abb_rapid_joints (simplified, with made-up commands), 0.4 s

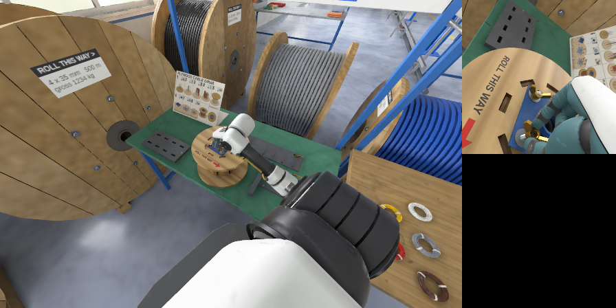R joints 1 33 121 28 -80 10, 441 -334 995, 3 -4 -100, 99 11 2, 4, tips 15 33 124, 16 59 125, 7 45 63, -10 43 56, -22 41 51. Torso joints 450. Base. Head -41 51. Camera 48 -54 1546, 47 -41 -78, -66 -76 0
MoveAbsJ [1.3,32.7,121.1,27.5,-79.9,9.8], v10, fine, tool0;
g_MoveTo 3.7;
Set_thumb [14.9,33.2,123.9];
Set_index [16.0,58.6,125.4];
Set_middle [6.8,45.2,62.6];
Set_ring [-9.8,42.8,55.7];
Set_little [-21.7,41.5,51.2];
Set_torso [449.6];
Set_base [0.0,0.0,0.0];
Set_head [-40.9,51.0];

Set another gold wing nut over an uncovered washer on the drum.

MoveAbsJ [0.8,32.0,120.6,26.8,-78.9,9.2], v20, fine, tool0;
g_MoveTo 0.0;
Set_thumb [15.8,44.6,120.3];
Set_index [17.6,48.6,122.0];
Set_middle [6.7,45.2,62.5];
Set_ring [-10.0,42.2,56.0];
Set_little [-21.2,40.9,52.1];
Set_base [-0.1,0.0,0.0];
